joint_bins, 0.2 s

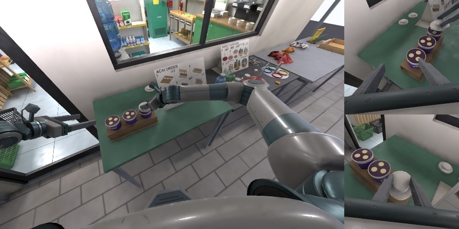R joints 73 28 -90 111 -141 49 48, 649 69 164, 50 58 -65, 76 -65 0, 48. L joints 3 81 -15 128 -116 37 15, 557 373 195, 66 -39 -64, -51 -86 1, 97. Torso joints 771. Base. Head -10 50. Camera 131 -10 671, 63 -11 -77, -17 -99 0

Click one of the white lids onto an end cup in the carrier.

126 125 125 122 124 125 128 91 128 128 128 128 128 128 128 194 128 128 128 128 128 128
